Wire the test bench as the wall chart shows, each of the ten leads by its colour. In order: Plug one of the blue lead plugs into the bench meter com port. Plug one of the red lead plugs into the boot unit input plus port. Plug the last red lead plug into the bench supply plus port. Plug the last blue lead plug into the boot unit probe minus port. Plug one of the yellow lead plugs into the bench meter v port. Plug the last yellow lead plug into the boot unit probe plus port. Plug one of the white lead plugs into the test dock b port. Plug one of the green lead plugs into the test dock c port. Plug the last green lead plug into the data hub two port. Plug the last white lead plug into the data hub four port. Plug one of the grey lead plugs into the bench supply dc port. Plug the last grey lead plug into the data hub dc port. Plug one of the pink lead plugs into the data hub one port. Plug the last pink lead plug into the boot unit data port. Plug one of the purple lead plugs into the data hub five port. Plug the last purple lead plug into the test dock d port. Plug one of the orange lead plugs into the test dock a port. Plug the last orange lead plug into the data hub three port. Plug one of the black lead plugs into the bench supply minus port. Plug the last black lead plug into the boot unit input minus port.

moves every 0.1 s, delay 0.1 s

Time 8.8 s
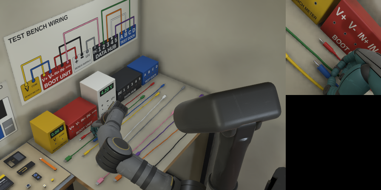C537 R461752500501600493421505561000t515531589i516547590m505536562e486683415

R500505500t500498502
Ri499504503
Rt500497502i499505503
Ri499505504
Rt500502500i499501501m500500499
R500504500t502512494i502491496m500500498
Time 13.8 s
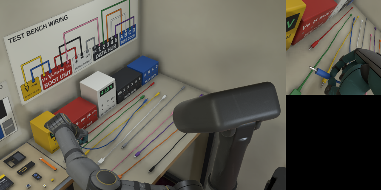C537 R445738474486599497564511576000t513534591i516546592m505536559e480688388

R476523516502526517500
R477519516502520514500t504510494i502491494
R481512514t503509495i500492495
R486505511t502506497i500495497
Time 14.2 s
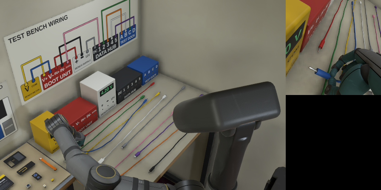C537 R437745479470595504579523557000t513534590i516545592m505537558e479692398

R491502508
R494500505
R495499504t502504498i500496498
R496498504
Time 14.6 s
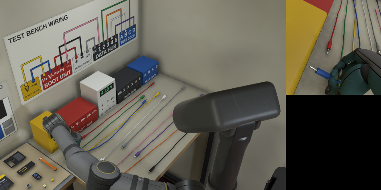C537 R434746481468595505580524556000t513534591i516546592m505537558e479693401

R496496504
R497495505t503506497i501494497m500500501
R497494505
R498495505t503507496i501493496
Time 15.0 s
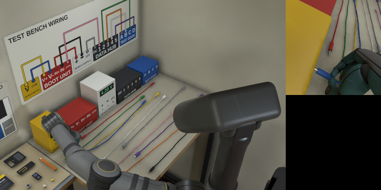C537 R433745482468595505580524556000t512534591i515546592m505537558e479694403

hold
Rt504508496i502491495m500500499
hold
Rt505509495i502490494
